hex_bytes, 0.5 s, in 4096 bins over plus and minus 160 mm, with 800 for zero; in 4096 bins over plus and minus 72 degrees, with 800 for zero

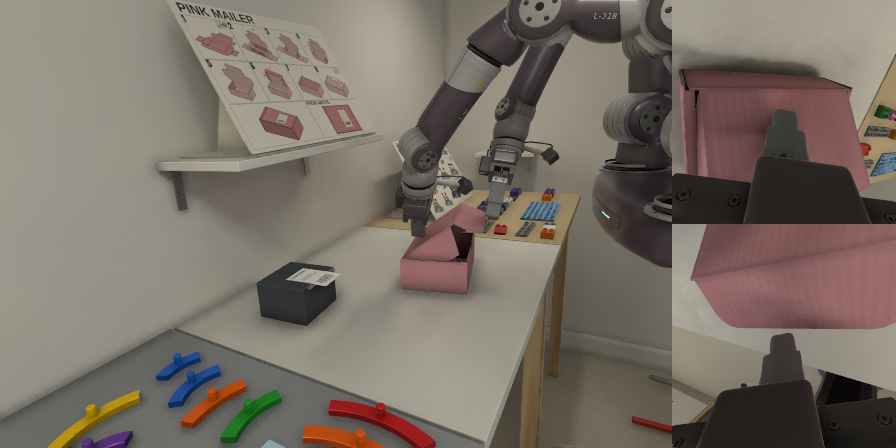R 315 232 840, -31 89 -32, 30 41 86, 0. L 161 269 866, 6 85 52, 34 -51 79, 0. Base. Camera 1181, -2 27 96, 100 8 0

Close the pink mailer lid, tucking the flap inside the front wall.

834872976800800800FFF7DF81880A800800800FFF800800800
